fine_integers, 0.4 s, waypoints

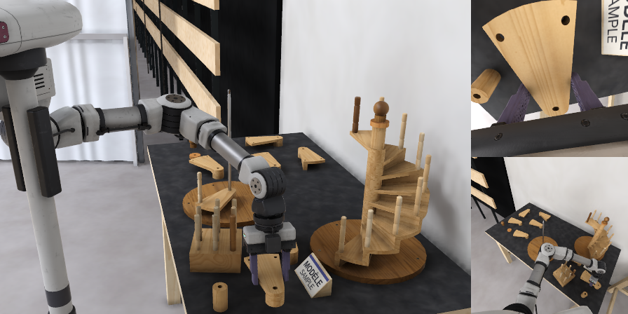R 399 -526 70, -12 -10 -99, 61 -80 1, 60. Base. Camera -509 -901 746, 83 42 -36, 45 -89 0
39879,-52598,7045,29177,9832,-2243,6033,0,0,0

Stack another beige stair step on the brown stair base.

46113,-47386,15669,31285,713,-2382,5069,0,17,1
